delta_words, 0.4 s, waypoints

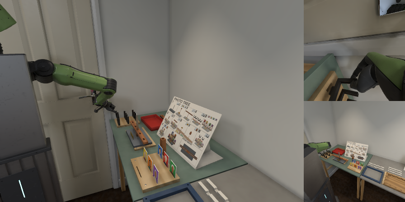R -333 477 1335, 66 71 24, -34 0 94, 0, tips 12 38 124, 18 56 125, 7 43 66, -10 37 58. Base. Camera 558, -1 28 96, 100 3 0

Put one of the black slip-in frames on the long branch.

R up 50 cw 1 open 1t505520493i502480491m500500500r500500500 B500500500
